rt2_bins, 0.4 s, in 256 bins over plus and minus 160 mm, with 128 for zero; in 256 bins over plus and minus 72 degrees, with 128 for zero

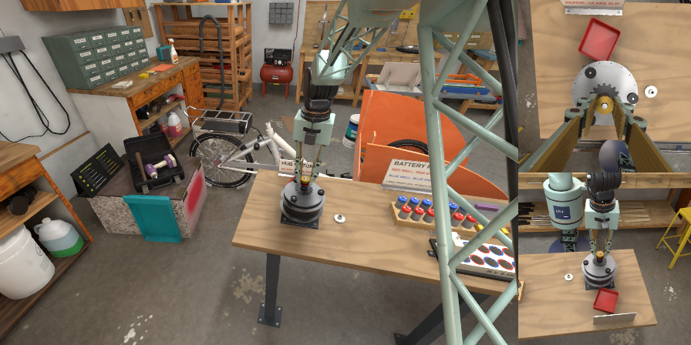R 761 326 196, 0 0 -100, 4 -100 0, 32. Base. Camera 61 241 732, 74 29 -60, 36 -93 0

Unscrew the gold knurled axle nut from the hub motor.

0 127 128 128 128 128 190 255 128 128 128
